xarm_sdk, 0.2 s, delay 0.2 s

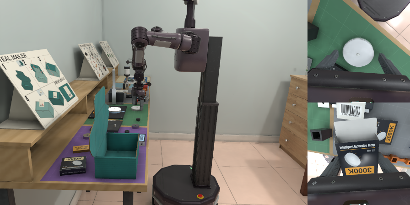R 390 -219 153, 0 0 -100, 28 -96 0, 88. L 384 48 31, 4 -7 -100, -51 86 -8, 100. Base. Camera 311 1614 504, -2 -96 -28, -100 1 3
right.set_servo_cartesian([390.2, -219.4, 152.9, -179.9, 0.1, 16.0])
right.set_gripper_position(681)
left.set_servo_cartesian([383.7, 48.0, 31.0, -175.5, -0.2, -149.3])
left.set_gripper_position(775)
base.move(0.0, 0.0, 0.0)

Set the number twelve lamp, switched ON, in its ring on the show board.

right.set_servo_cartesian([390.1, -219.4, 153.0, -179.9, 0.1, 16.0])
right.set_gripper_position(648)
left.set_servo_cartesian([383.5, 47.5, 17.4, -175.6, -0.1, -148.6])
left.set_gripper_position(728)
base.move(0.2, 0.0, 0.0)
